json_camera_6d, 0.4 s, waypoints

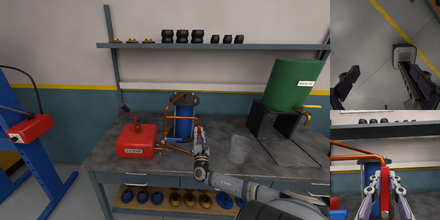R 187 115 761, 7 -79 61, 100 8 -1, 17. L -484 362 127, 0 89 46, 75 -30 59, 106. Camera 1555, 0 -89 -46
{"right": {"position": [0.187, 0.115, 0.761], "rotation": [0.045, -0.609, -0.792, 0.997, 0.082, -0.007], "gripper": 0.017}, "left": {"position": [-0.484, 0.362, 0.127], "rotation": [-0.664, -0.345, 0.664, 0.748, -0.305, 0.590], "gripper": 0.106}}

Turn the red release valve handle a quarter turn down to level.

{"right": {"position": [0.232, 0.131, 0.765], "rotation": [0.500, -0.449, -0.741, 0.814, 0.535, 0.225], "gripper": 0.011}, "left": {"position": [-0.482, 0.361, 0.125], "rotation": [-0.663, -0.348, 0.663, 0.748, -0.303, 0.590], "gripper": 0.106}}
